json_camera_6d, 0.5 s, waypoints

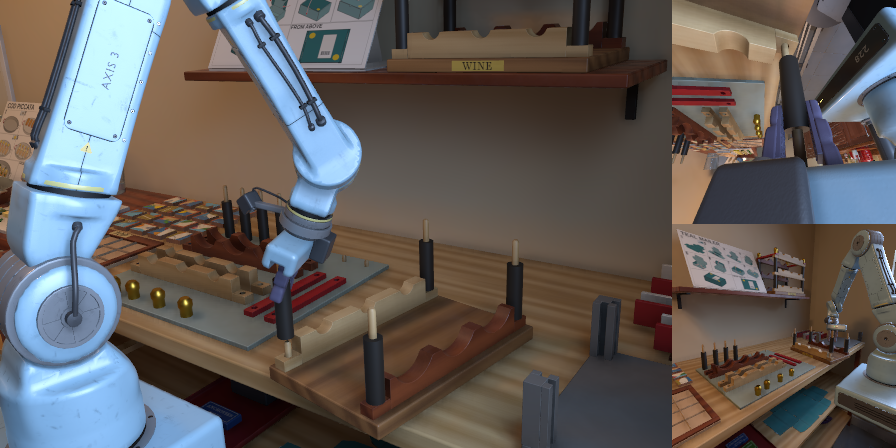R -70 84 909, -30 87 39, -29 31 -91, 22. Camera 492, -6 -95 -30
{"arm": {"position": [-0.070, 0.084, 0.909], "rotation": [0.908, 0.388, -0.158, -0.289, 0.306, -0.907], "gripper": 0.022}}

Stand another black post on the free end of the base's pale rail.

{"arm": {"position": [-0.068, 0.092, 0.913], "rotation": [0.908, 0.388, -0.159, -0.289, 0.305, -0.907], "gripper": 0.000}}
